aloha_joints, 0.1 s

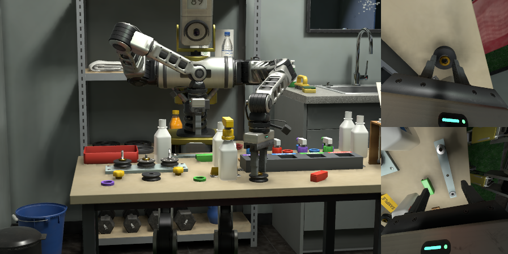R joints 119 9 -110 124 -72 63 10, 260 6 101, 0 0 -100, -99 -10 0, 78. L joints 96 18 -120 47 -66 74 80, 599 198 33, 0 0 -100, 83 -56 0, 40. Torso joints 342. Base. Camera 2453 14 464, -99 -1 -16, -1 100 0
[1.669, 0.312, -2.092, 0.823, -1.152, 1.285, 1.404, 0.36, 2.085, 0.150, -1.917, 2.165, -1.258, 1.095, 0.177, 0.71, 0.342, 0.000, 0.000, 0.000]

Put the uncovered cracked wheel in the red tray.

[1.668, 0.311, -2.092, 0.822, -1.152, 1.284, 1.404, 0.36, 2.080, 0.176, -1.926, 2.046, -1.209, 1.141, 0.126, 0.71, 0.343, 0.000, 0.000, 0.000]
